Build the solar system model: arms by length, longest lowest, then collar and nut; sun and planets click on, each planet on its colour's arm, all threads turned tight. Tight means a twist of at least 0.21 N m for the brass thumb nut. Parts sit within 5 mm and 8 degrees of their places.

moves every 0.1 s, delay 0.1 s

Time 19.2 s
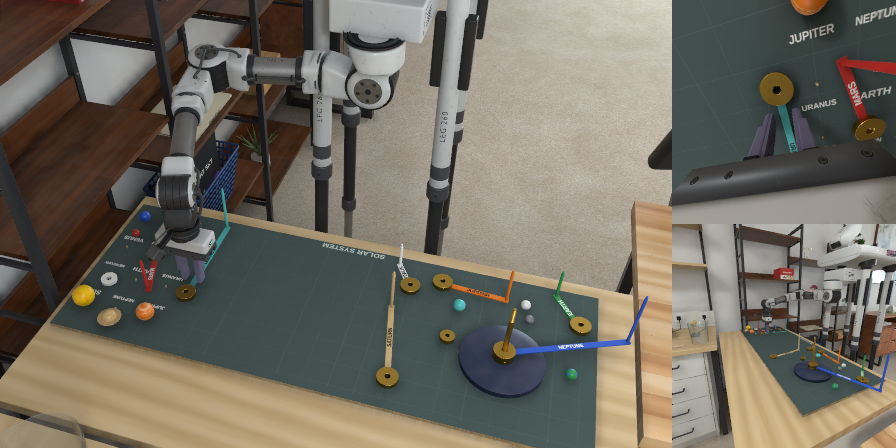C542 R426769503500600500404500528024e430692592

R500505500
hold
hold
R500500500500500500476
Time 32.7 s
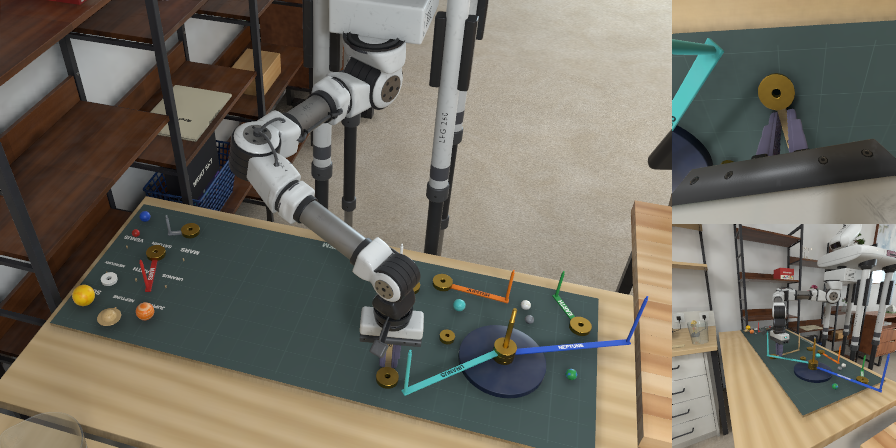C542 R527770452500600500400500509011e462690512

R499486500
R500478500
R500467500e497488503
R502460500500498500500e499485502
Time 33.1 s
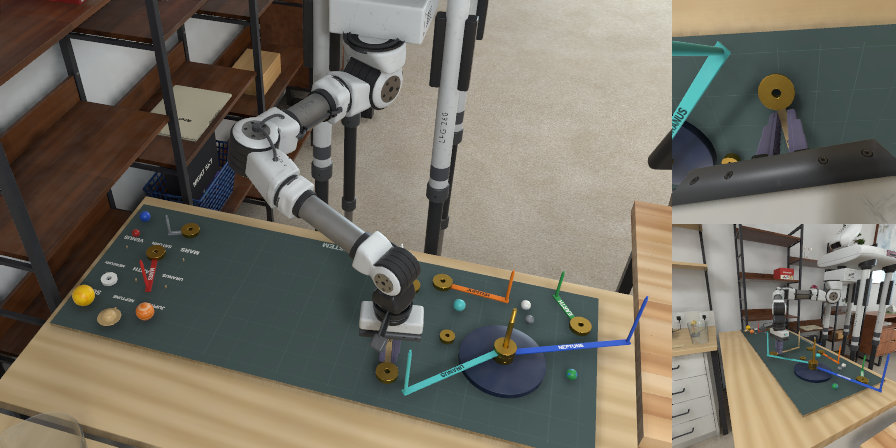C542 R527765452500600500400500510011e462687513

R507458499500492500500e503480500
R515460500500484500500
R523463500500475500500
R528468500500468500500
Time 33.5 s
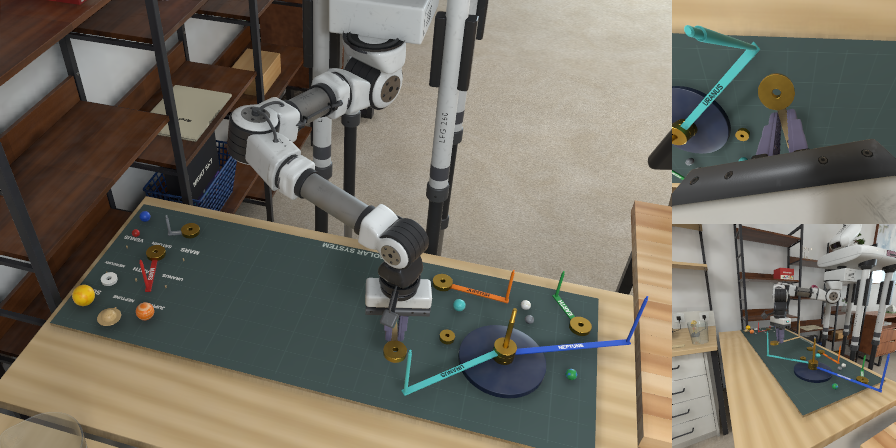C542 R530749452500600500400500498011e463680513

R530472499500465500500
R531475500500464500500
R532478500500464500500
R533480500500464500500
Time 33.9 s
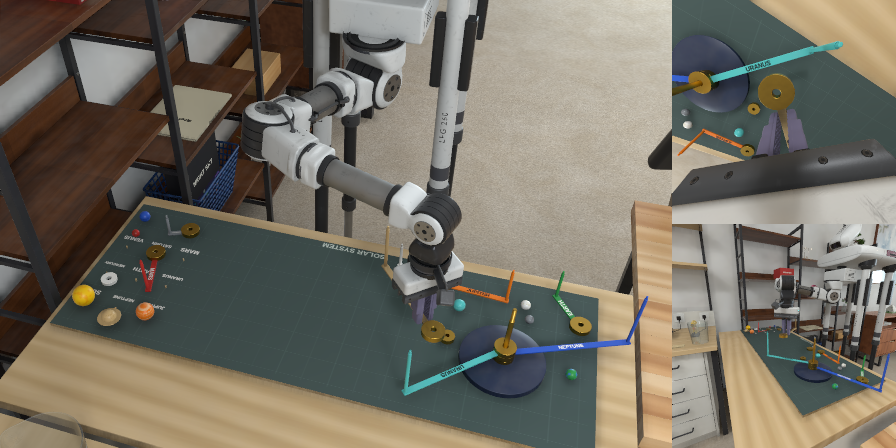C542 R542736452499600500413500451011e471675508

R533482500500463500500
R533483500500463500500
R533486500500462500500
R533487499500463500500
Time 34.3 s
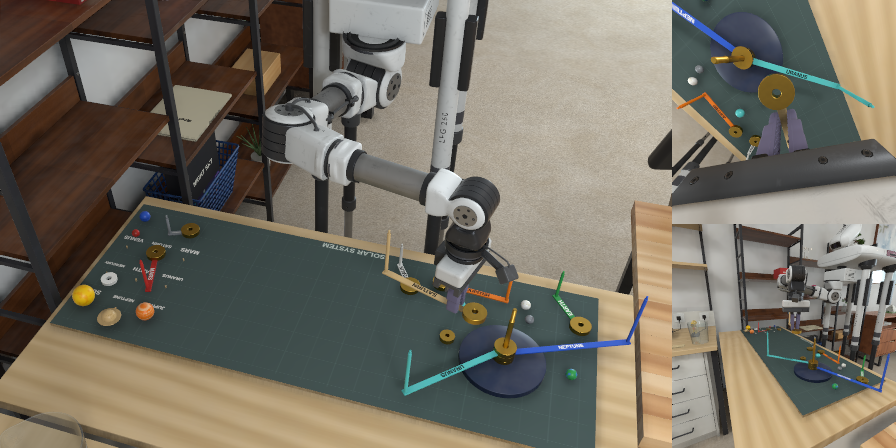C542 R556729452499600500449500414011e481674503

R529491499500467500500
R525494500499471499500
R519499500499478499500
R514501500500485500500
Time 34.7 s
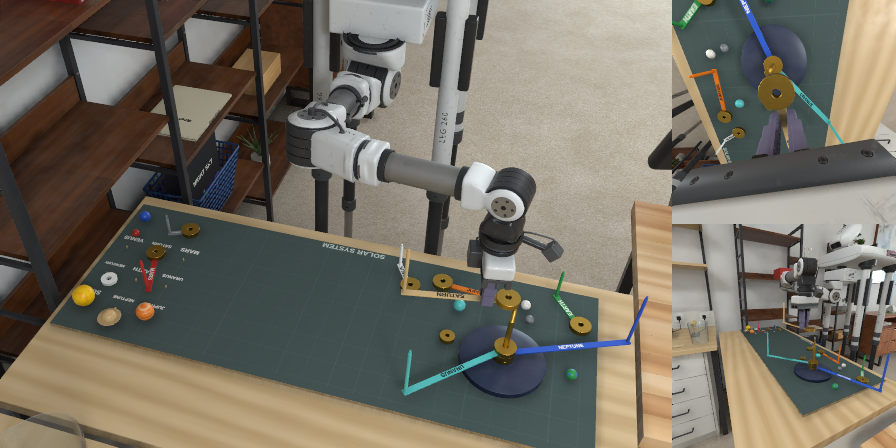C542 R568725452499600500496500400011e490673498

R508503500500491500500
R504504501
R500503501500499500500
hold
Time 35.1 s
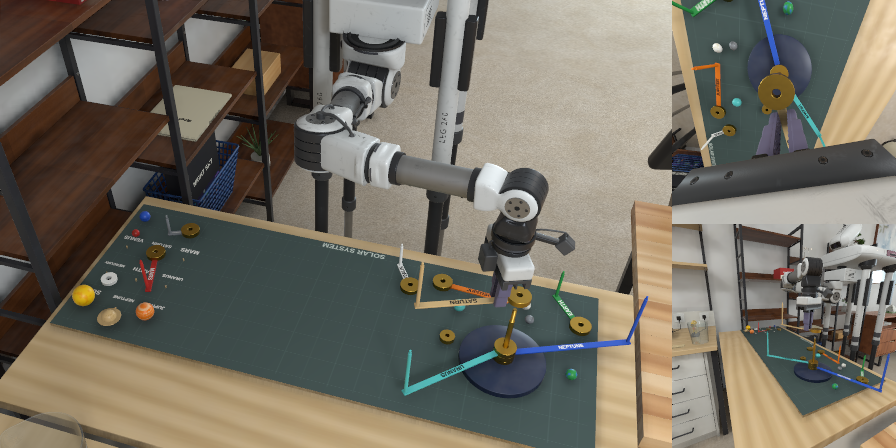C542 R572726452499600499511499401011e494674497

hold
hold
R500505500501500499500
R500510501
R500513501
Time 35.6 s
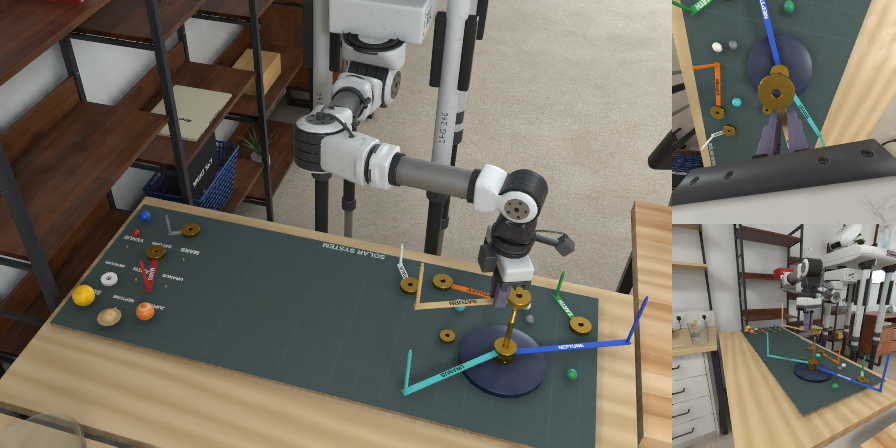C542 R572727452499600500512500401011e493675497

R500512500
R500510500
R500509500
R500510500
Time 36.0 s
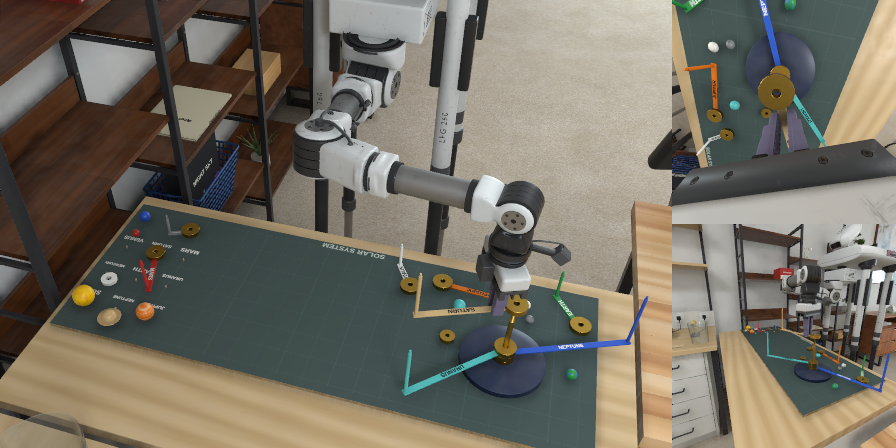C542 R572732452500600500512500401011e493677497

R500512500
R500513500
R500512500
R500510500
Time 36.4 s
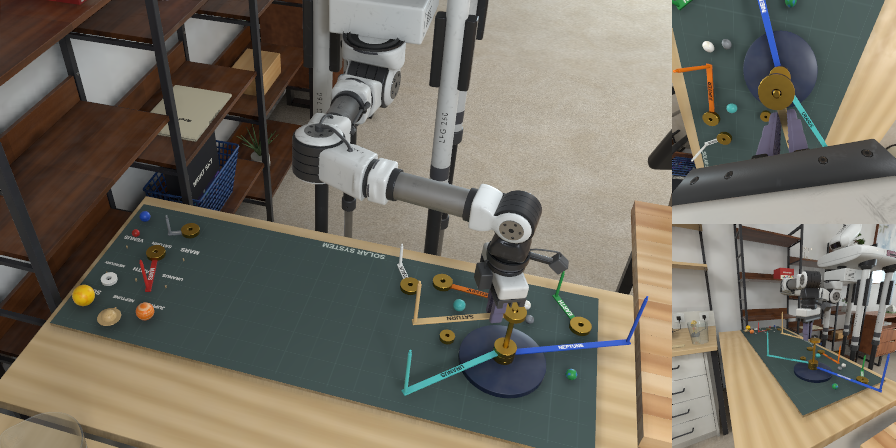C542 R572737452500600500512500401011e493680497

R500508501
R500508501
R500509500
R500515500
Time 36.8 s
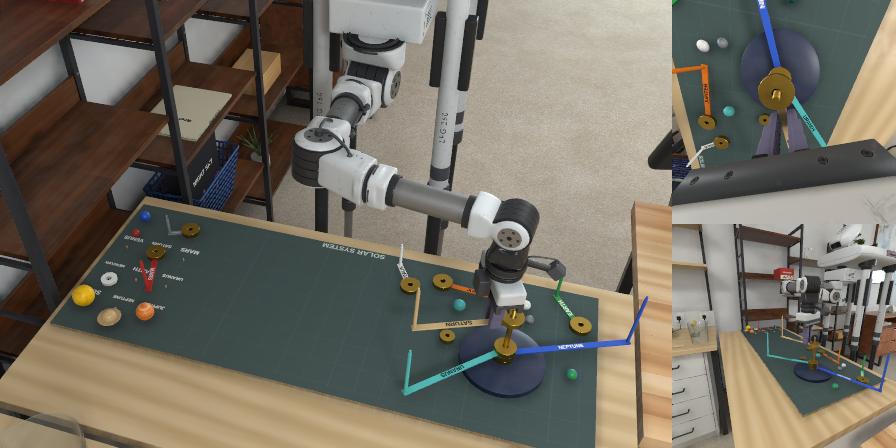C542 R572741452500600500511500401011e492682496

R500519500
R500524500
R500527500
R500527500
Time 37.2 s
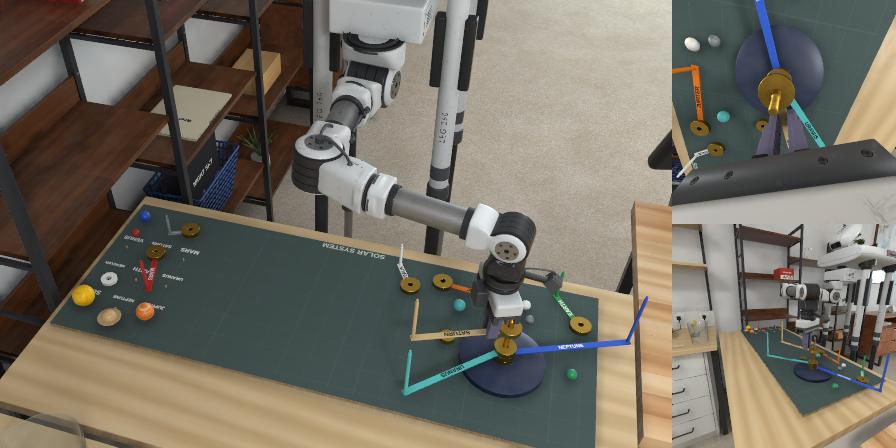C542 R572750452500600500512500401011e492687496

R500523500
R500515500
R500507500500500500513
hold
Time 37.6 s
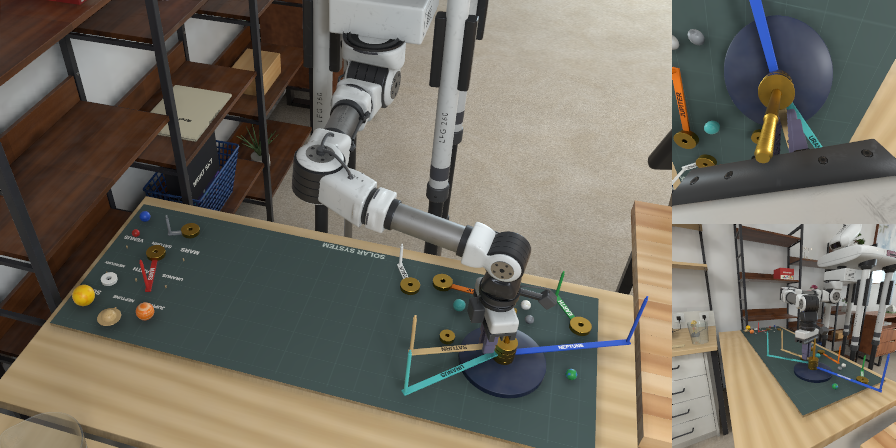C542 R572758452500600500512500401011e493690496

hold
hold
hold
hold
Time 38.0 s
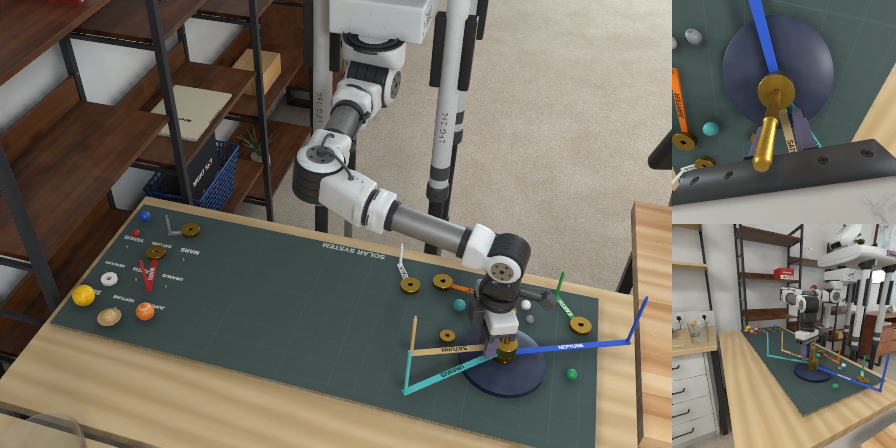C542 R572759452500600500512500401024e493690496

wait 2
R500497500
R500494500
R500486500
R500478500
R500465500
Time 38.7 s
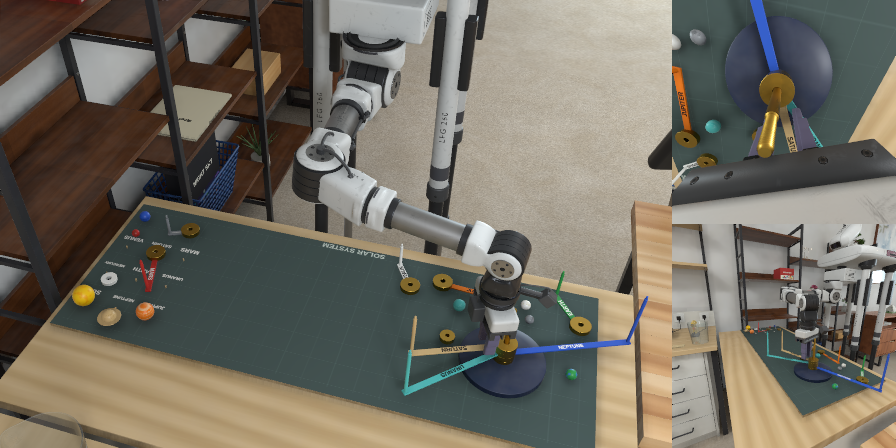C542 R572755452500600500512501401024e492688496

R500455500500499500500
R500451502500497500500
R500455505500493500500e500482502
R499467511500483500500
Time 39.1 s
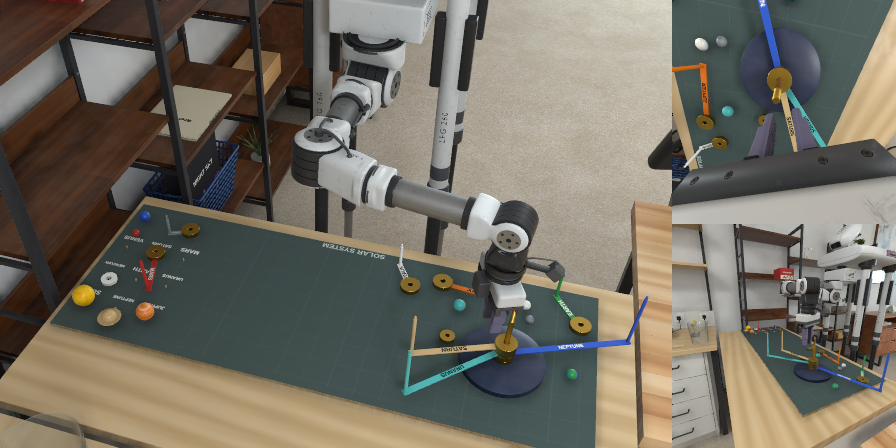C542 R572739452500600500513500401024e492680497

R498480517500472500500
R498493522500464501500
R498502525500460501500
R498509526501459500500
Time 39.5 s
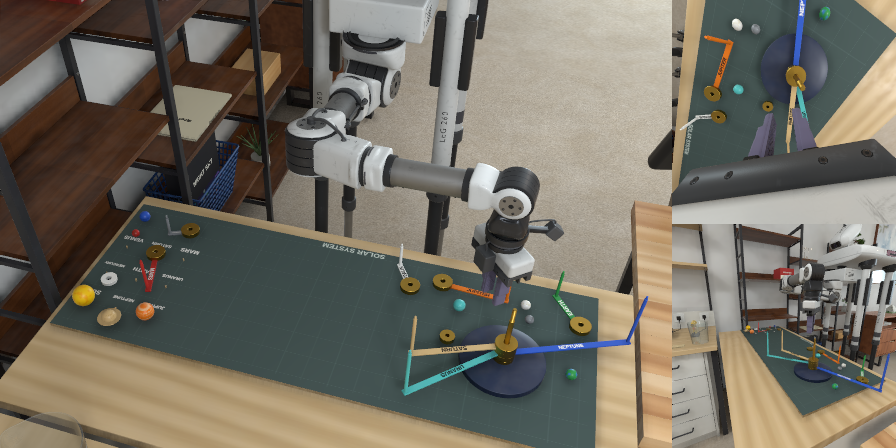C542 R571729459499600500547500412024e489677498

R498513526501459500500
R498515525500459500500
R498517525500459500500
R497519525500460500500
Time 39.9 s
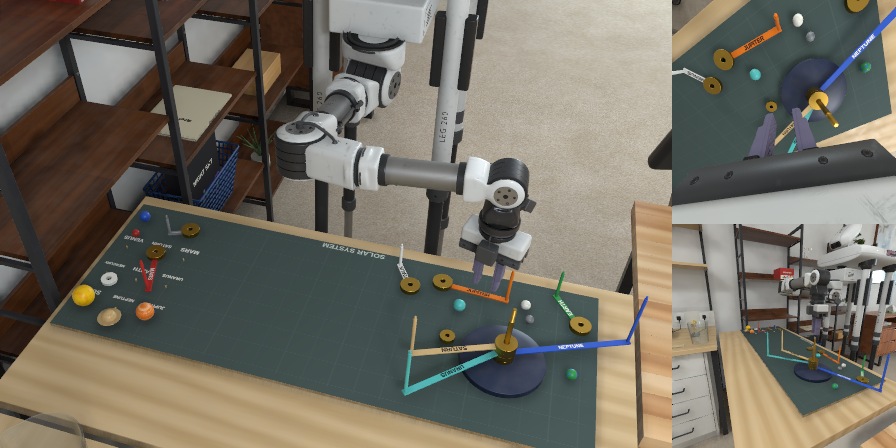C542 R570734470499600499589500454024e484681499

R497520525500460500500
R498521525501460500500
R498522525501460501500
R498523525500461501500
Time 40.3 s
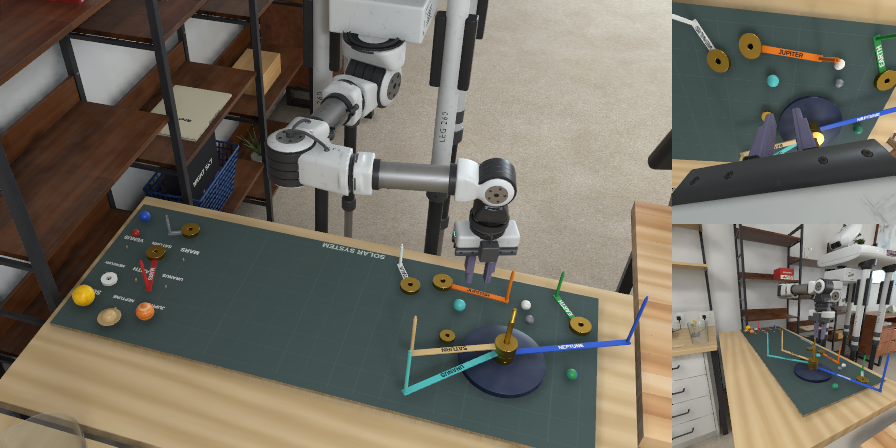C542 R569742480500600499599500511024e480686501

R498523525500461500500
R498524525500461500500
R498524524500461500500
R498522522500465500500
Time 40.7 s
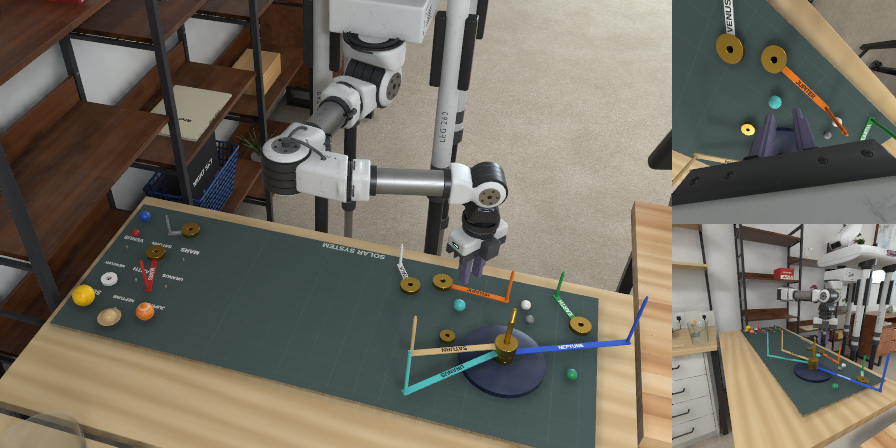C542 R568752491500600499578501563024e478691502

R498519519500470500500e498511502
R499515515500477500500e499509501
R499511511501484500500e499507501
R499506506500490500500
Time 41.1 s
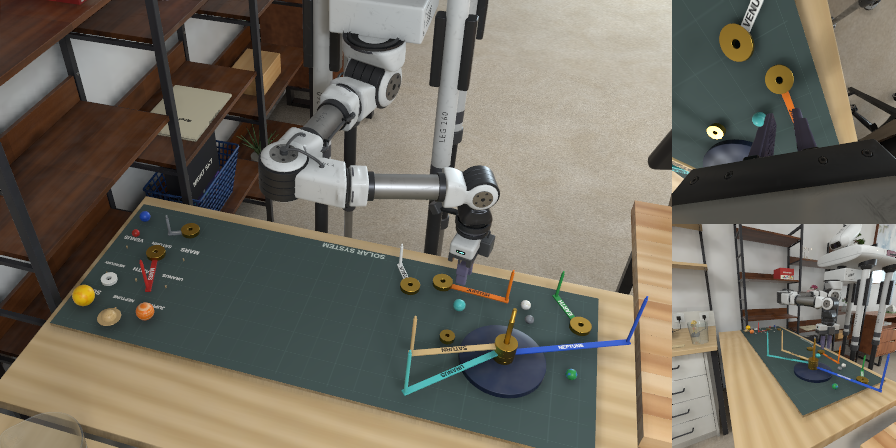C542 R567760499500600499543501590024e476695503

R500503503500494500500
hold
hold
R500500500
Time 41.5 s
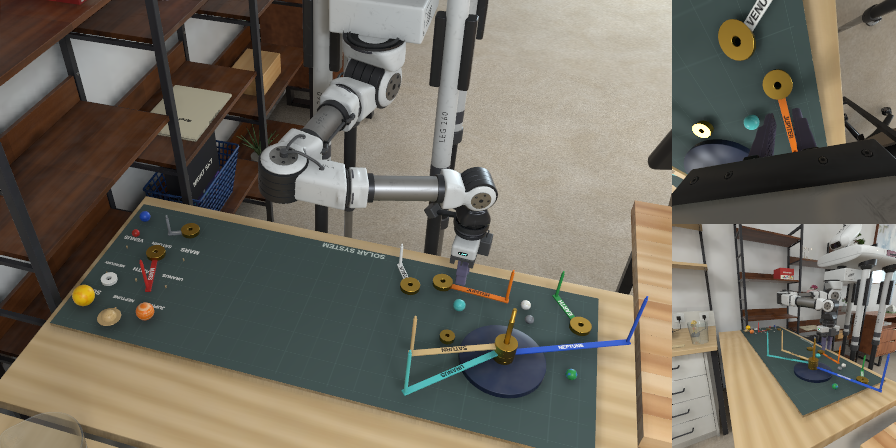C542 R567762501500600499534501594024e476696503

hold
R500501500
R499504500
R499509500
R499512500
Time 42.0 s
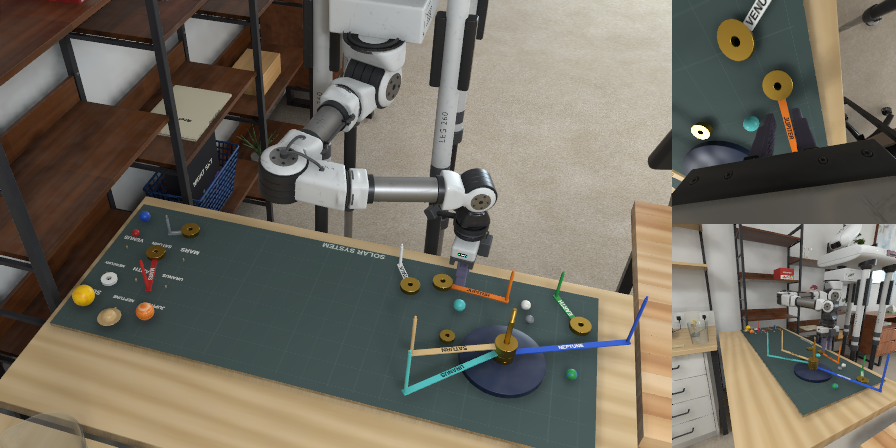C542 R567763501500600499534500594024e476696503

R499514500
R500513500
R500511500
R500508500
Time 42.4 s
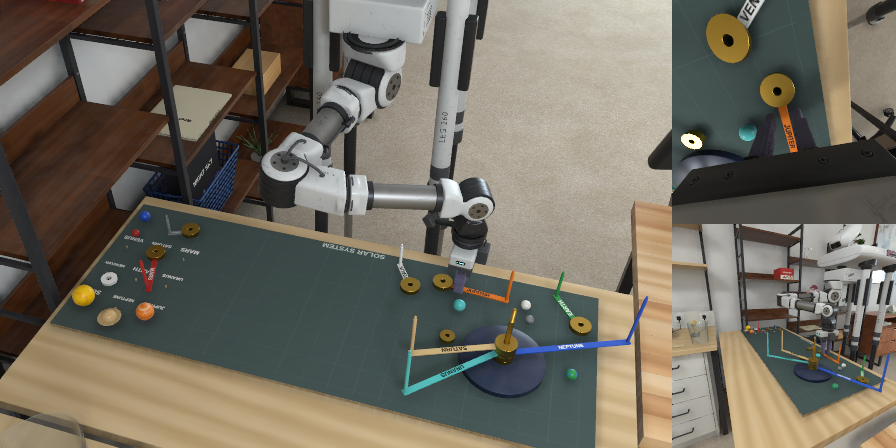C542 R567768501500600499534500594024e476699503

R500505500
hold
hold
R500500500500500500476
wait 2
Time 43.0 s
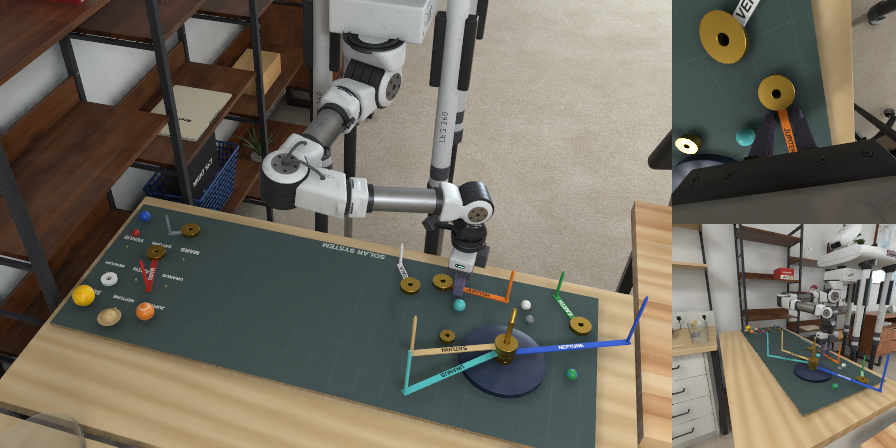C542 R567770501500600499534500594024e476700503

hold
hold
hold
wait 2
R500497500
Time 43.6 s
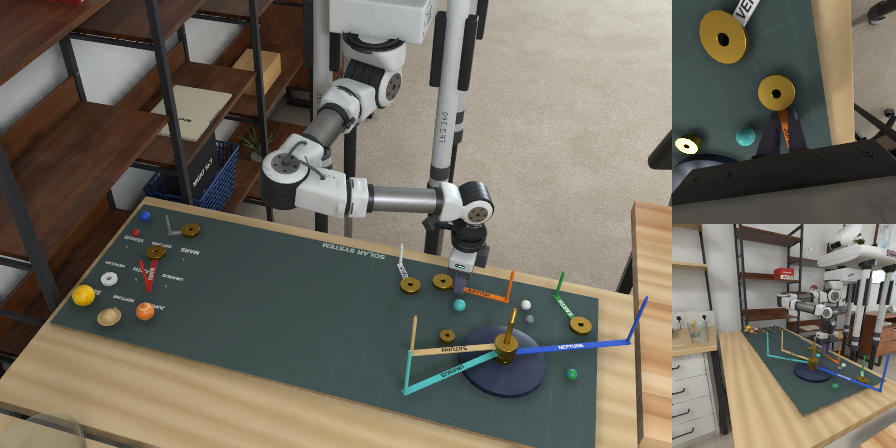C542 R567770501500600499534500594011e476700503

R500494500
R500487500
R500479500
R500467499500501500500
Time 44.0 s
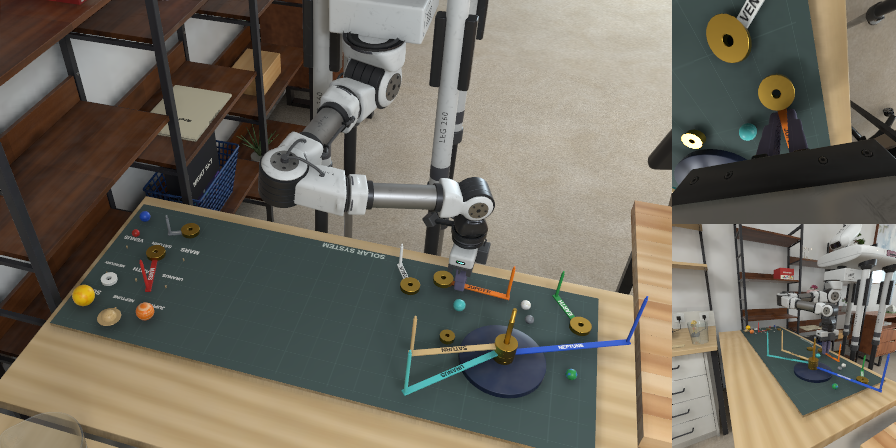C542 R567766501501600499534500594011e476698503

R500457497500504500500e499482500
R501448491501509500500
R502445485501515500500
R504449479500522500500
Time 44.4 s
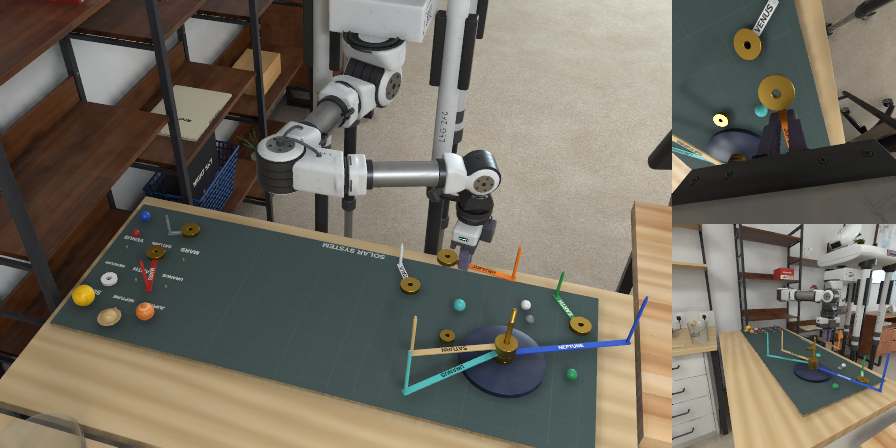C542 R567748498501600500542500591011e475691503

R504457474500527500500
R504465470500531500500
R504471468500534500500
R505477467500535501500
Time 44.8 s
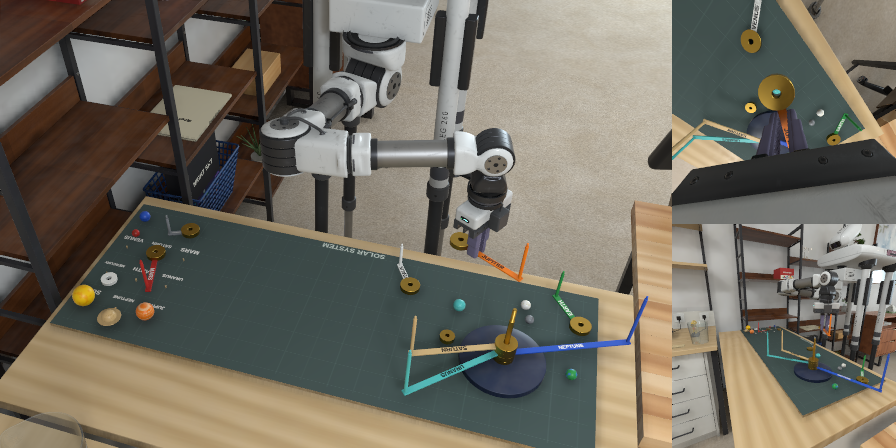C542 R569731487500600500575500566011e478680502

R505482466500535500500
R505486465500536500500
R504489465500537500500
R505492465499537500500
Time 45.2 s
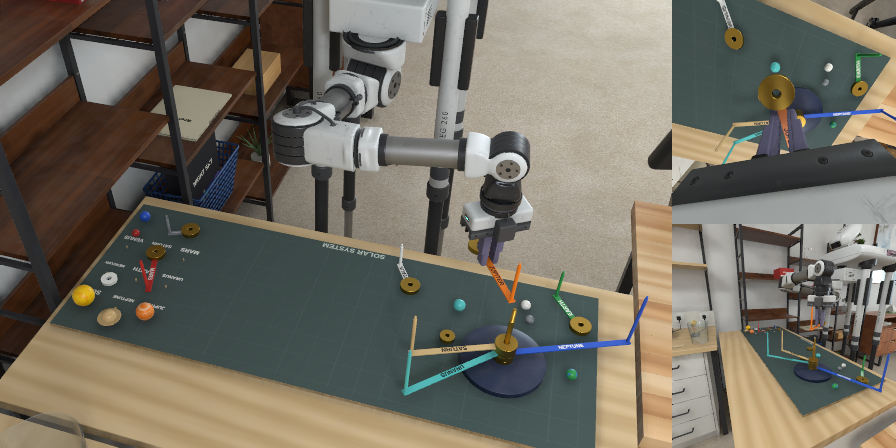C542 R571723473500600500598500520011e484674501

R505495465499537500500
R505498465500537500500
R505501465500536500500
R504504469499532500500
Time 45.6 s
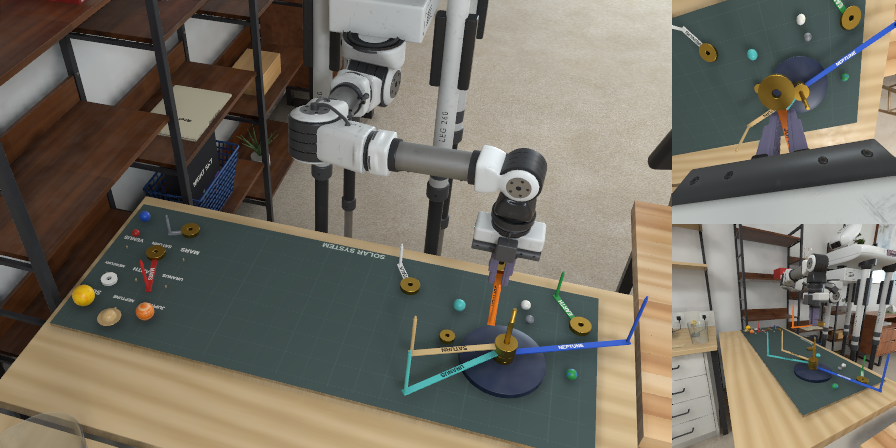C542 R573722458499600500594501467011e491671499

R504505474499527500500
R503507481500520500500
R502507487500514500500
R501507493500508500500
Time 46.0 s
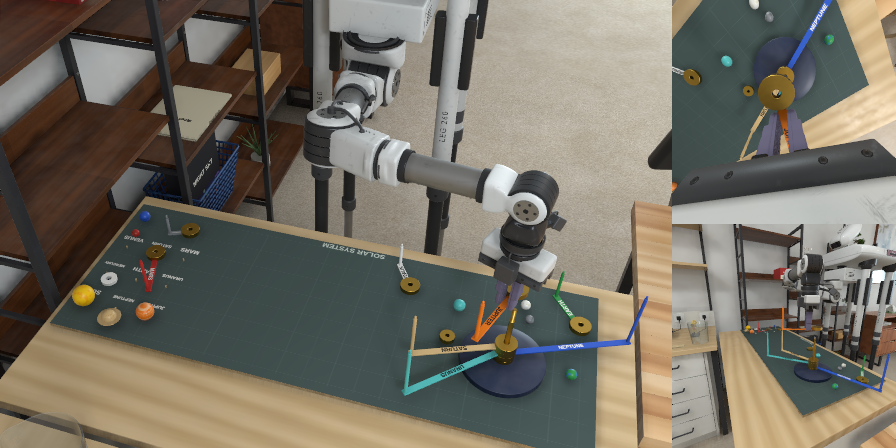C542 R575725447499600500575501434011e499671496

R500505497500504500500
hold
hold
hold
R500505500
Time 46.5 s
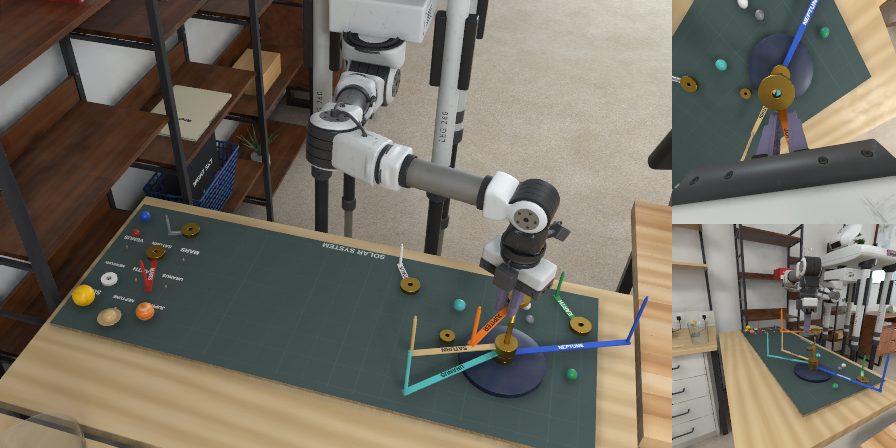C542 R575726447499600500573501431011e499672496

R500510500
R500513500
R500512500
R500511500500500499500
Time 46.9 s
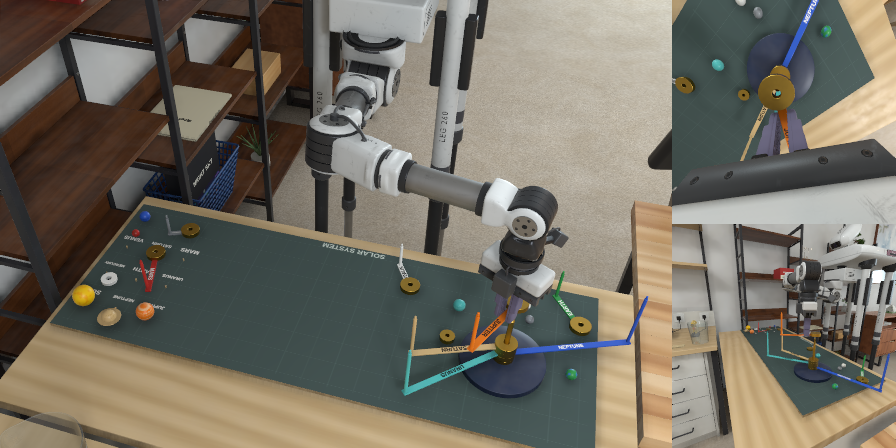C542 R575730446499600500573501432011e499674496

R500509500
R500510500
R500511500
R500512500
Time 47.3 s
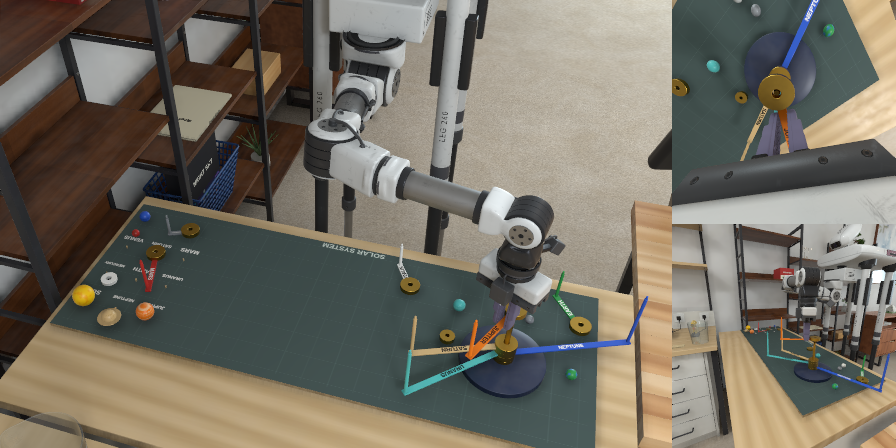C542 R575735447500600500573500432011e498676496

R500512500
R500511500
R500509500
R500507500
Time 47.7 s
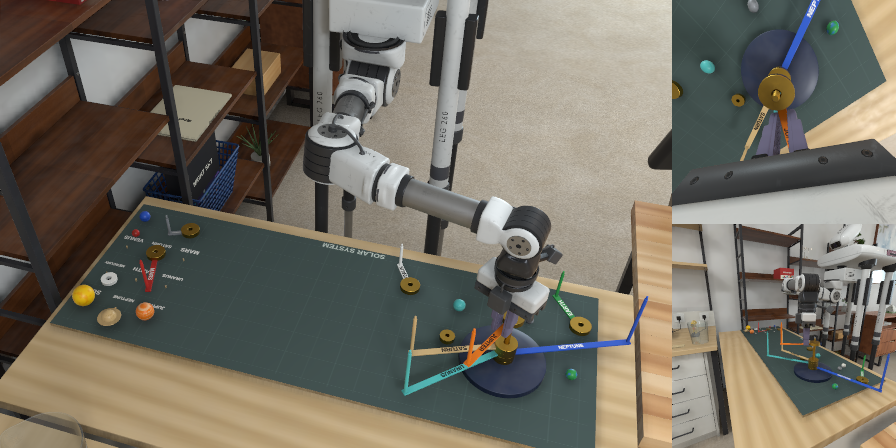C542 R575740446500600500573500432011e498679495

R500508501
R500512500
R500516500
R500521500
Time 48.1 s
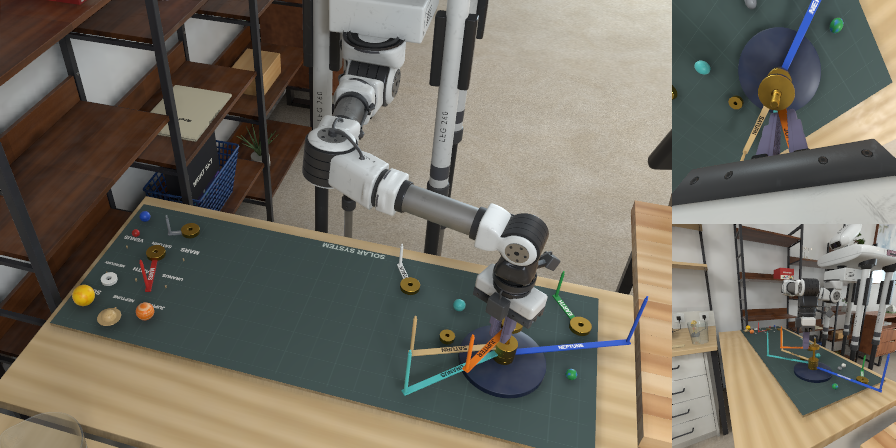C542 R575744446500600500573500432011e498681495

R500523501
R500522500
R500518500
R500512500
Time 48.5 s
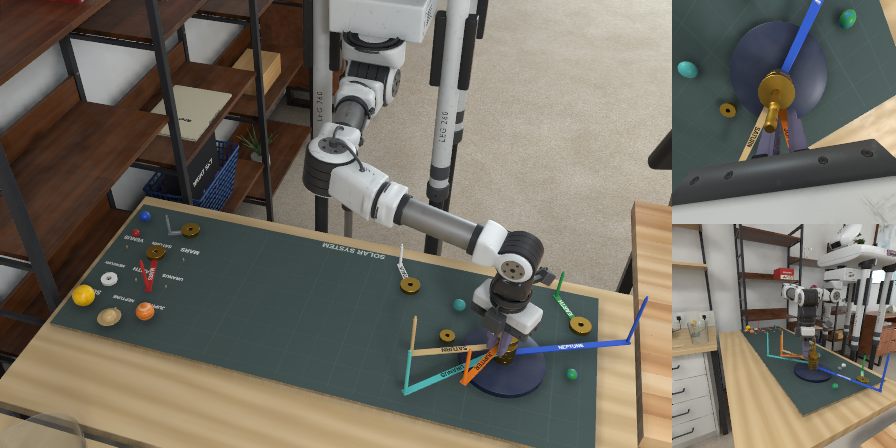C542 R575754447500600500573500432011e498686494

R500506500500500500513
hold
R500501500
hold
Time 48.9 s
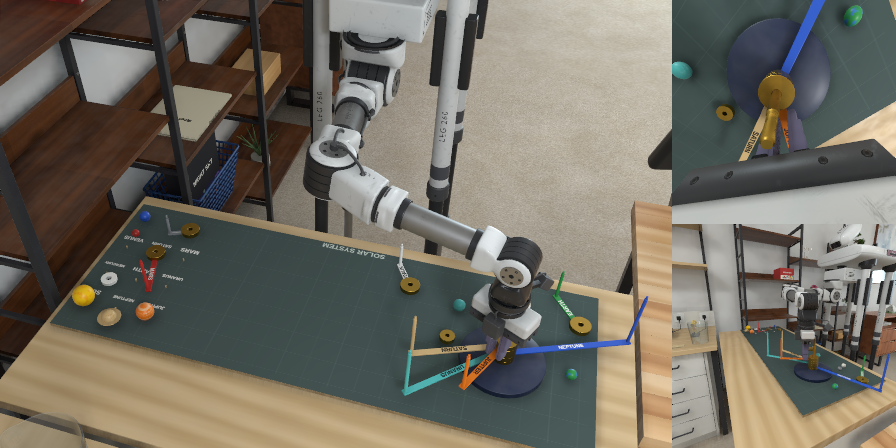C542 R575756447500600500573500432017e498687494

hold
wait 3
R500497500
R500492500
R500482500
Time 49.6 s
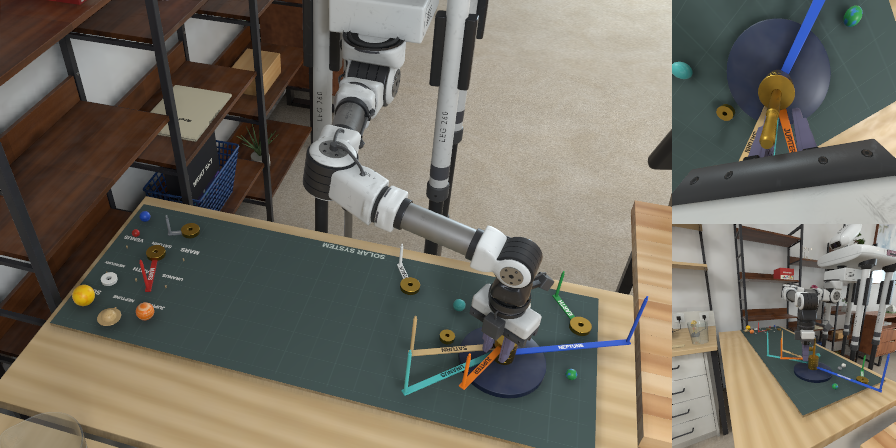C542 R575755447500600500573500432024e498687494

R500472500
R500460501
R498455501500502500500
R488464505500511500500
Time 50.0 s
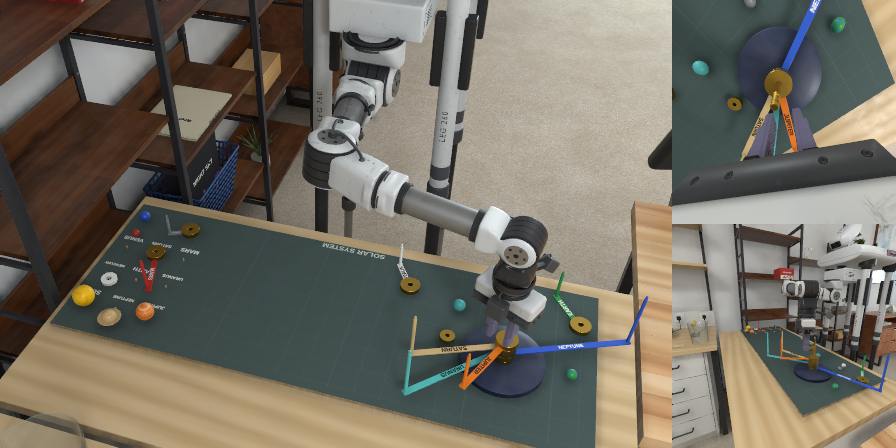C542 R575742447500600500573500431024e498681495

R476479510500521500500
R465491514500531500500
R460495516501537500500e462495516
R458499517501539500500
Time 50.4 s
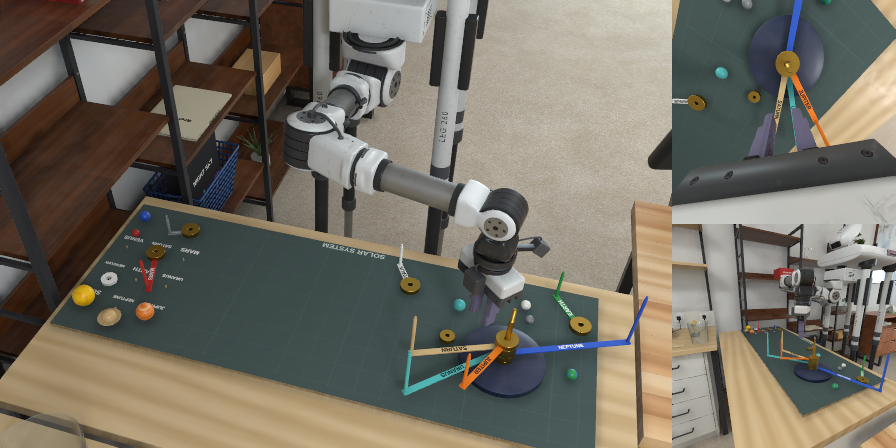C542 R564734451500600499545500411024e489674499

R457502518501540500500
R456503518500540500500
R456504518500540500500
R457505518501540500500
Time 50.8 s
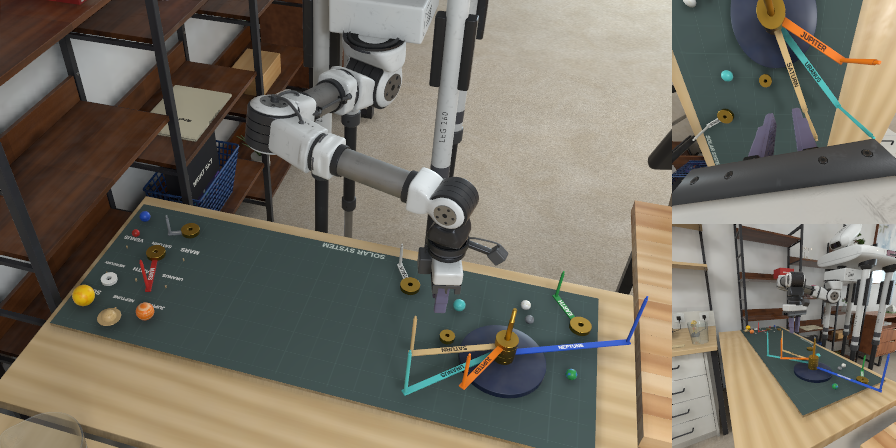C542 R544735459500600499483500402024e468671511

R457506518501540500500
R457506517501540500500
R457506517501540500500
R457506517500539500500
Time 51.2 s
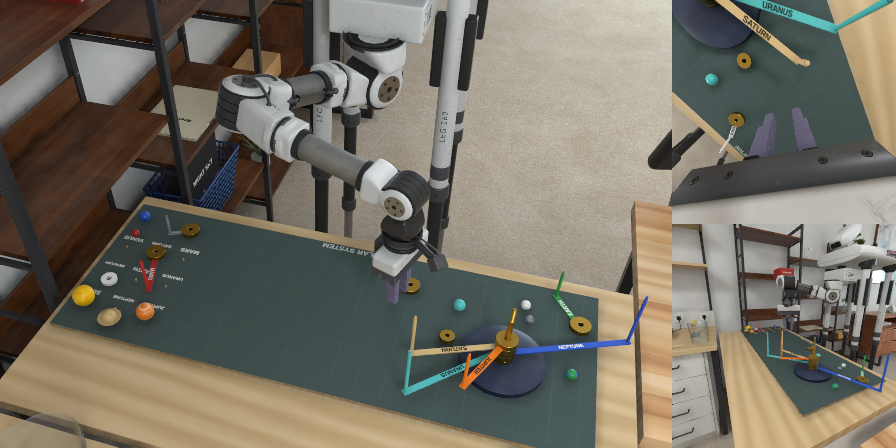C542 R525737466501600500431501427024e455669524

R457507518500539500500
R457507518501540500500
R457507517501540500500
R457507517500540500500
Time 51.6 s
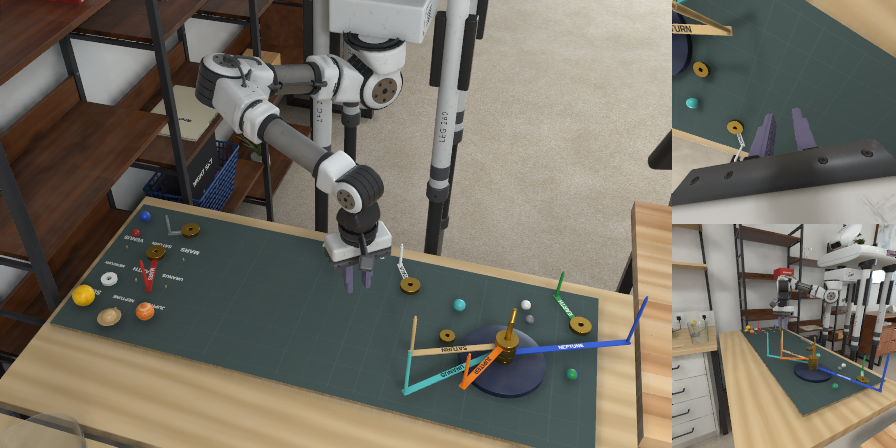C542 R507740473501600500403501477024e445666539

R457508518500539500500
R457508517501539500500
R457508517501539500500
R457508517500540500500
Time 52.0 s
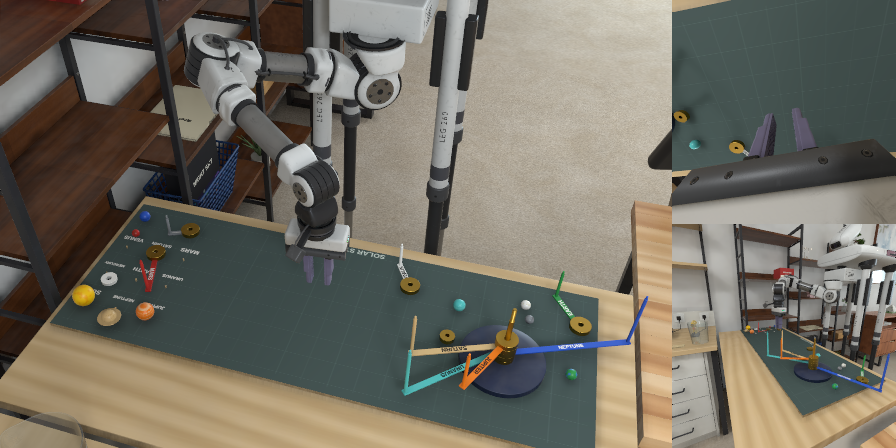C542 R489743480501600500406501533024e439663554

R456508517500540501500
R457508517500539500500e491504533
R457509517501539500500e488516534
R457509517500539500500e491514532
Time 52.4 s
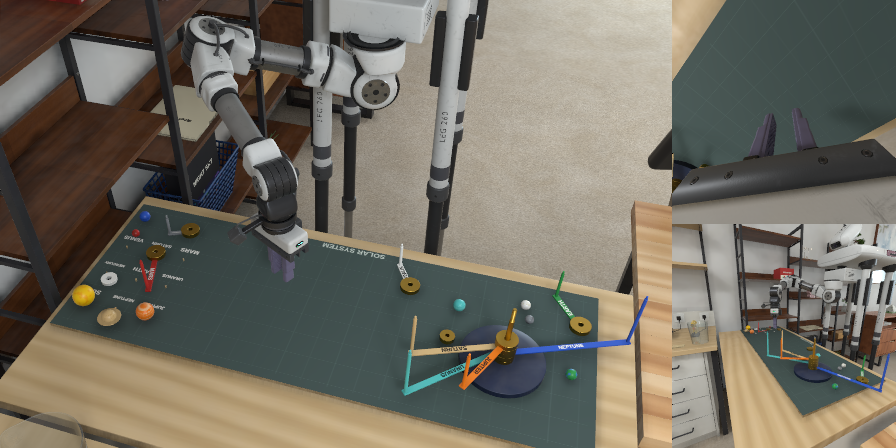C542 R471747487501600499439501579024e434665569

R456509518500540500500e496505529
R456509518500540500500e499498527
R456509517501539500500e499499524
R457509517500539501500e500500522
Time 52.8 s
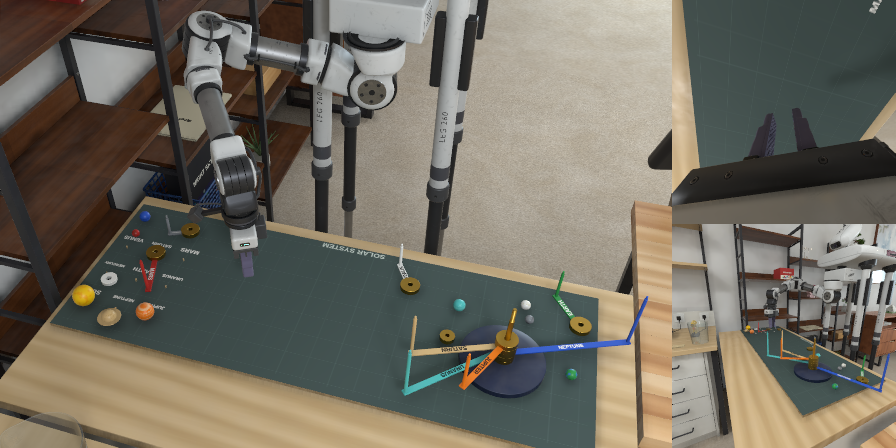C542 R453751494501600499492501600024e433666580

R457510517500539501500
R457510518500539500500
R457509517500539500500
R456509517500540500500
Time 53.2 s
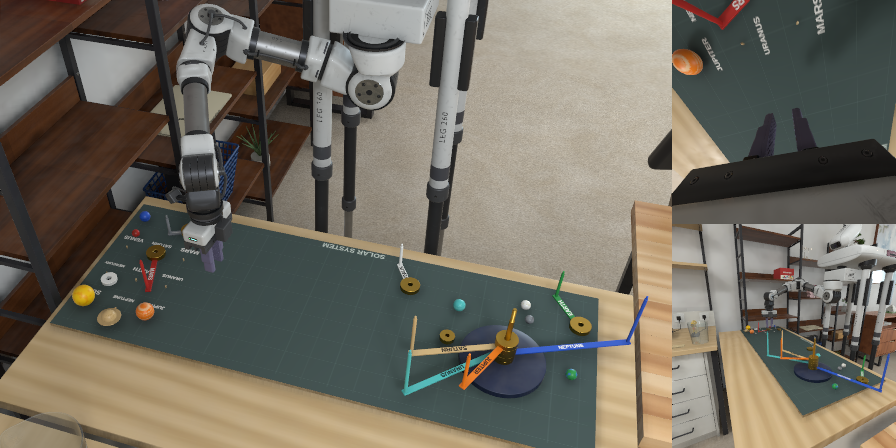C542 R437754501500600499541501591024e433667587

R456509517500540500500
R457510518500539500500
R458510518500538500500
R459509517500537500500
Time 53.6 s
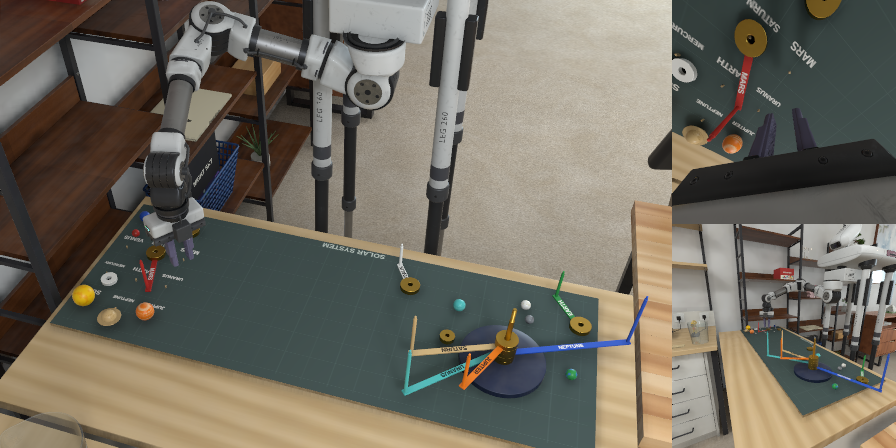C542 R419758508500600499584500555024e433668592

R463508515500534500500
R471507511501526501500
R479505508501519501500
R488503505500511500500e499505502
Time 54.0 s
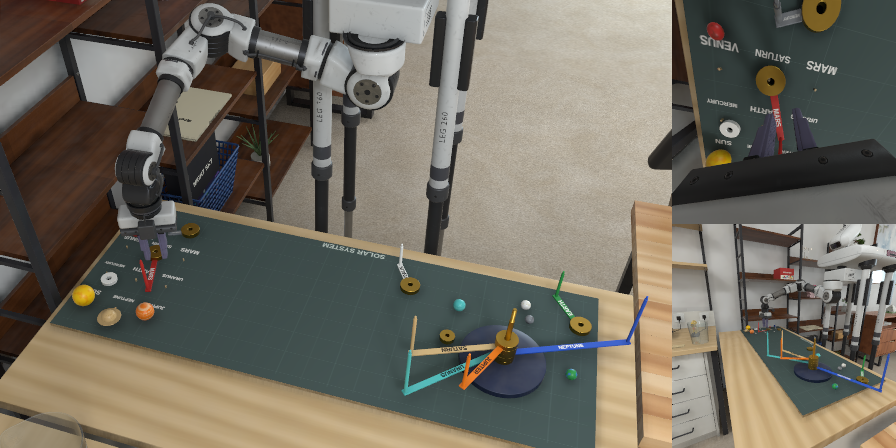C542 R404762513499600500599501513024e433669594

R493502503500506500500e499505503
hold
R499500500500501500500
hold
